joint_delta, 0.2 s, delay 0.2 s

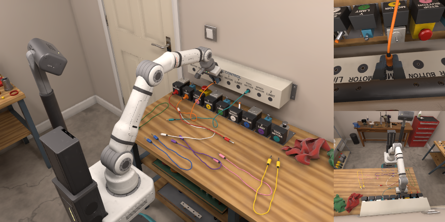R joints -1 34 72 -2 48 3, 782 7 196, 44 -1 -90, 3 100 0, 12. Torso joints 382. Base. Camera -434 -910 1110, 54 60 -59, 69 -71 -9

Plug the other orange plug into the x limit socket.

R500513478500509500488 B500500500
